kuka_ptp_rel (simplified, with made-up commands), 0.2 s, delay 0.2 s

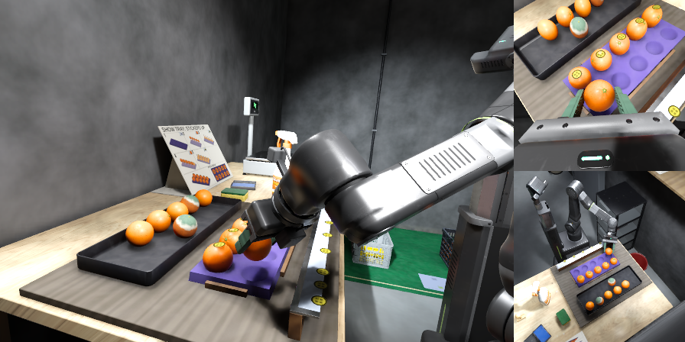R joints 53 18 96 -47 61 -85, 190 -482 96, -39 -55 -74, -82 58 0, 56. Torso joints 285. Base. Camera 628 -317 319, -91 -36 -19, -37 93 5

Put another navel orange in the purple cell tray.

PTP_REL {A1 0.05, A2 0.35, A3 0.58, A4 -0.38, A5 -0.66, A6 0.73}
GRIP(52.4)
